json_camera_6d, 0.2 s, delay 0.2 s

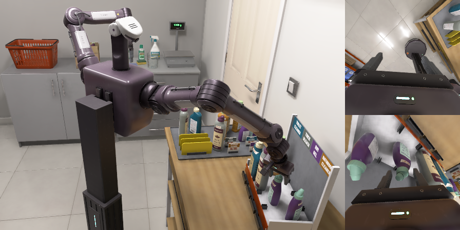R 454 268 1202, 27 70 67, -69 -35 64, 59. L -295 -347 1720, -3 89 45, 80 30 -53, 110. Base. Camera 959, 3 -89 -45
{"right": {"position": [0.454, 0.268, 1.202], "rotation": [-0.678, 0.628, -0.383, -0.685, -0.350, 0.639], "gripper": 0.059}, "left": {"position": [-0.295, -0.347, 1.720], "rotation": [0.605, -0.341, 0.719, 0.795, 0.298, -0.528], "gripper": 0.110}, "base": [0.000, 0.000, 0.000]}

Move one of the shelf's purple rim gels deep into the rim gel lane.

{"right": {"position": [0.454, 0.269, 1.202], "rotation": [-0.683, 0.624, -0.379, -0.679, -0.353, 0.644], "gripper": 0.029}, "left": {"position": [-0.295, -0.347, 1.720], "rotation": [0.605, -0.342, 0.719, 0.795, 0.298, -0.528], "gripper": 0.110}, "base": [0.000, 0.000, 0.000]}
